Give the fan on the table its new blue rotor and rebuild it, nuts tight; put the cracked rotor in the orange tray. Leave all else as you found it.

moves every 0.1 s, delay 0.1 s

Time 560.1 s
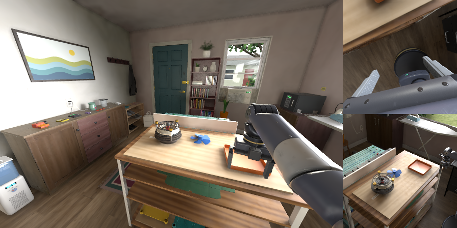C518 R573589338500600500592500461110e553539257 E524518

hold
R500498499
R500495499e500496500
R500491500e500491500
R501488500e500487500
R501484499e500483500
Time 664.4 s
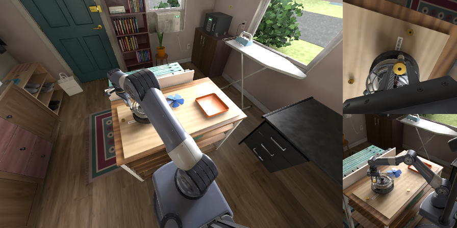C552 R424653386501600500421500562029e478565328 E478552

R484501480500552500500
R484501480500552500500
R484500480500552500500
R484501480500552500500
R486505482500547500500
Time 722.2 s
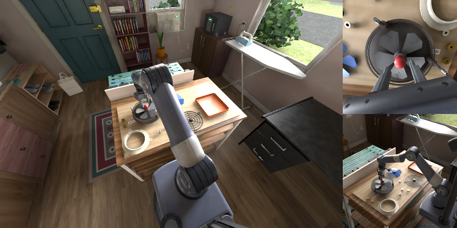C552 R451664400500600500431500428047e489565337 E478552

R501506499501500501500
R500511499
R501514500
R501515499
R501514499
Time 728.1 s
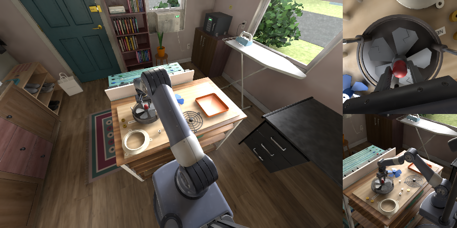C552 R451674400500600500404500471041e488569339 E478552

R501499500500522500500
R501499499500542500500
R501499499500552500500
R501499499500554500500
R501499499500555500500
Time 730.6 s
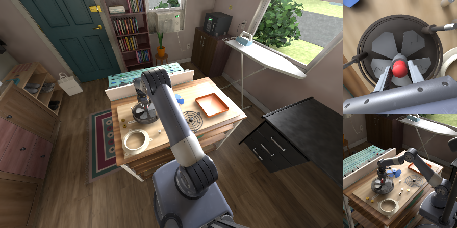C552 R451674400500600500522500403041e488569339 E478552

R501499500500554500500
R501499500500554500500
R501499499500550500500
R501499499500531500500
R501499499501511500500
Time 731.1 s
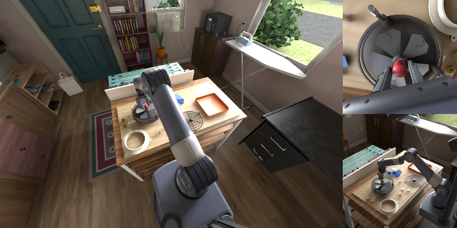C552 R451674400500600500438500421041e488569339 E478552

hold
hold
R500499500500500500492
hold
R501499499500500500492
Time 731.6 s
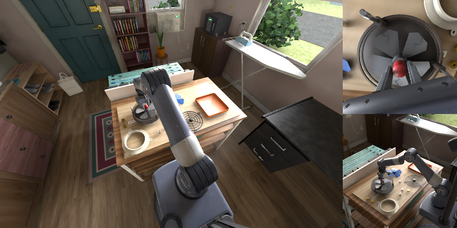C552 R451674400500600501431501428033e488569339 E478552

R501499499500499500492
hold
hold
R501499499500497501492
R501499499500479501500
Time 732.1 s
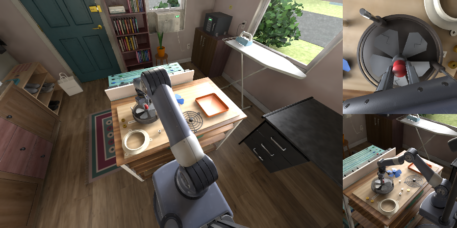C552 R451674400500600501432501427031e488569339 E478552

R501499499500458500500
R501499499500448500500
R501499499500446500500
R502499499500446500500
R502499500500444500500
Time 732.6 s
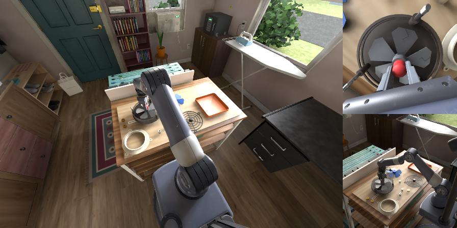C552 R450674400500600501496501400031e488569339 E478552

R502499500500445500500
R501499500500445500500
R501499500500446500500
R501499500500444500500
R501499500500445500500
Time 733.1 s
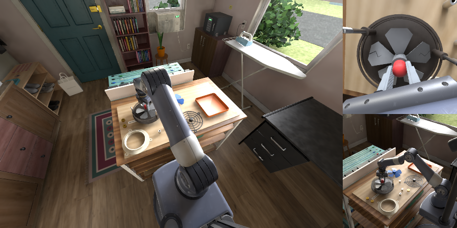C552 R451674400500600500589500454031e488569339 E478552

R501499500500444500500
R501499500500445500500
R501499500500445500500
R501499500500444500500
R501499500500445500500
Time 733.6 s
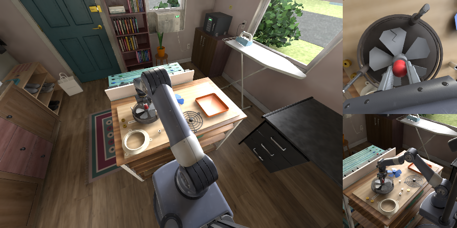C552 R451674400500600500584500554031e488569339 E478552

R501499500500445500500
R501499500500445500500
R501499500500445500500
R501499500500445500500
R501499500500444500500
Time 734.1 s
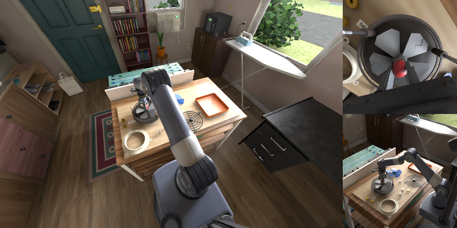C552 R451674400500600500496500600031e488569340 E478552

R501499499500446500500
R501499499500446501500
R501499499500444501500
R501499499500445500500
R501499499500445500500
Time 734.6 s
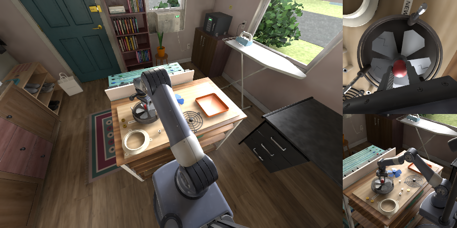C552 R451674400500600500418500557031e488569339 E478552

R501499499500446501500
R501499499500450501500
R501499499500470500500
hold
hold
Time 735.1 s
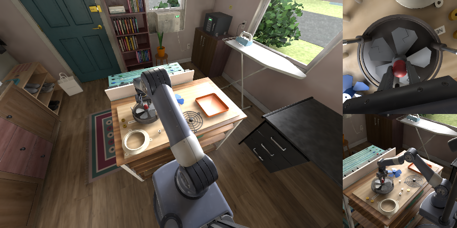C552 R451674400500600500404501472031e488569339 E478552

hold
R501500499500500500510
hold
hold
hold
R501499500500512501500
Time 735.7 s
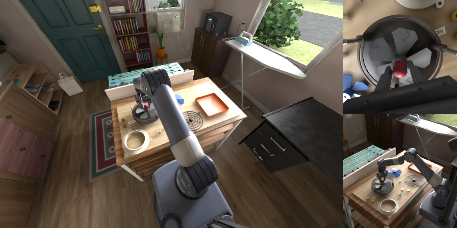C552 R451674400500600500404501472041e488569339 E478552

R501499500500532500500
R501499499500547500500
R501499499500554500500
R501499499500555500500
R501499500500554500500
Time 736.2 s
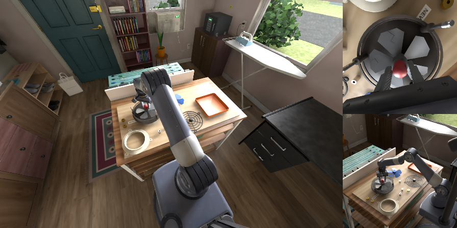C552 R451674400500600500406500534041e488569339 E478552

R501499499500555500500
R501499499500554500500
R501499499500554500500
R501499500500556500500
R501499500500555500500
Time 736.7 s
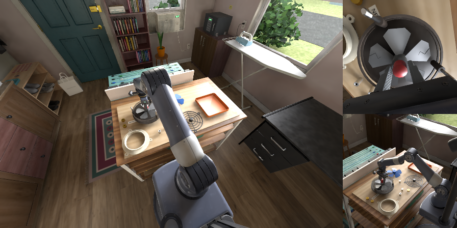C552 R451674400500600500470500596041e488569339 E478552

R501499499500554500500
R501499499500554500500
R500499499500554500500
R500499500500556500500
R501499500500555500500
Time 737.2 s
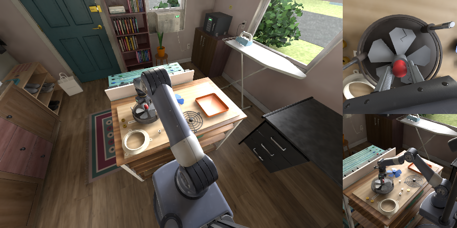C552 R451674400500600500575500566041e488569339 E478552

R501500499500554500500
R501500499500555500500
R501499499500555500500
R501499500500555500500
R501499499500555501500
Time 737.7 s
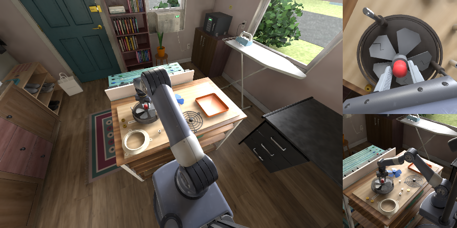C552 R451674400500600500595500470041e488569339 E478552

R501499499500555500500
R501499499500556500500
R501499500500554500500
R501499500500555500500
R501499499500555500500
